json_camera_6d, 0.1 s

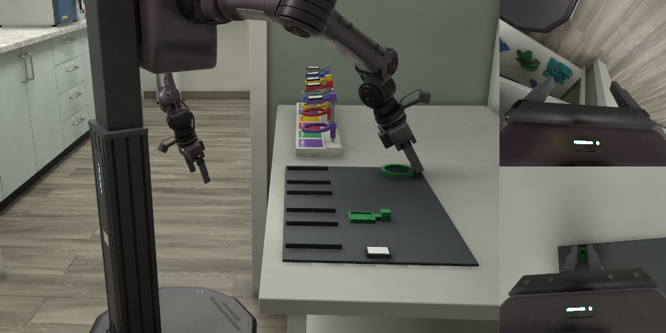R 397 -2 1376, 51 82 25, -7 33 -94, 17. L -171 25 1959, 27 85 45, -47 -29 83, 110. Base. Camera 1305, -1 -94 -33
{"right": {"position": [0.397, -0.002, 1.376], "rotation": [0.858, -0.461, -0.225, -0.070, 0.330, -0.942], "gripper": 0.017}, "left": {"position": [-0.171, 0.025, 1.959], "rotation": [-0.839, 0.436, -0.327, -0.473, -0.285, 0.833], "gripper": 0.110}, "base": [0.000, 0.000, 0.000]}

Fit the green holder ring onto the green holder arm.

{"right": {"position": [0.390, -0.033, 1.375], "rotation": [0.859, -0.460, -0.225, -0.070, 0.329, -0.942], "gripper": 0.000}, "left": {"position": [-0.171, 0.025, 1.960], "rotation": [-0.838, 0.436, -0.327, -0.473, -0.284, 0.834], "gripper": 0.110}, "base": [0.000, 0.000, 0.000]}
